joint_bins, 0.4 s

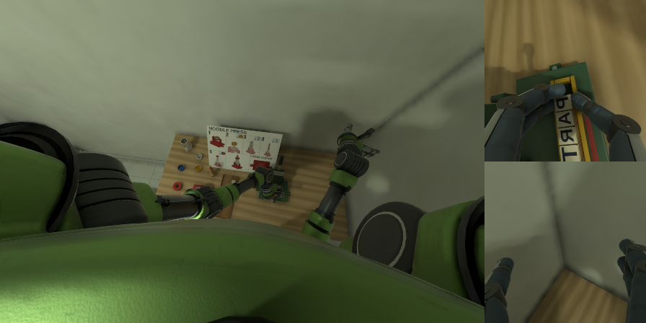R joints 20 -14 127 12 -44 97, 510 -437 1188, 51 -72 -47, -82 -57 0, 126, tips 0 -75 146, 12 74 147, -12 74 147. L joints -46 9 54 36 -75 3, 311 -177 821, 12 -59 -80, -93 22 -31, 11, tips 0 15 145, 12 -9 144, -12 -17 146. Torso joints 829. Base. Head 9 68. Camera 88 7 1809, 37 6 -93, 15 -99 0

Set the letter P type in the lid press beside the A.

128 128 128 128 128 128 255 128 128 128 128 128 128 128 128 128 128 128 128 128 128 128 31 128 135 129 128 126 128 128 118 130 128 128 128 128 128 128
